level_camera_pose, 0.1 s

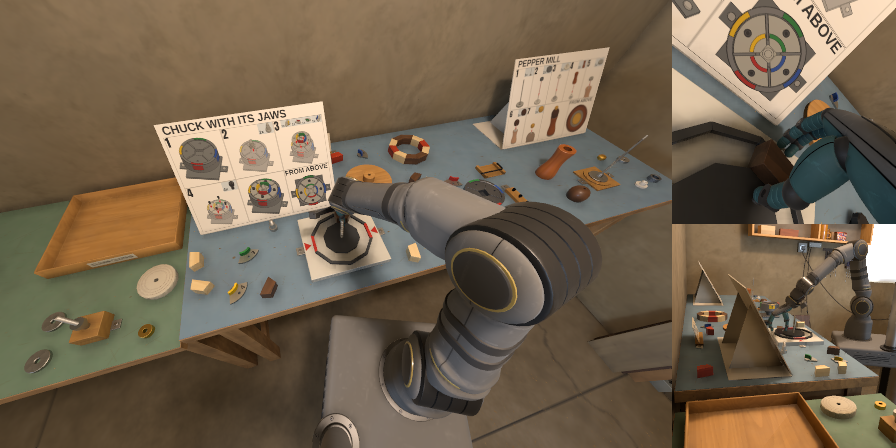R 19 541 427, 7 100 -3, -3 3 100, 46, tips 13 10 105, 18 69 105, 4 68 105. Base. Camera 1430, 0 81 59, 100 0 0
R505635357507600497497503600046t500500500i500500500m500500500 B500500500

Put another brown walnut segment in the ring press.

R505634357507600497497503600046i500499500
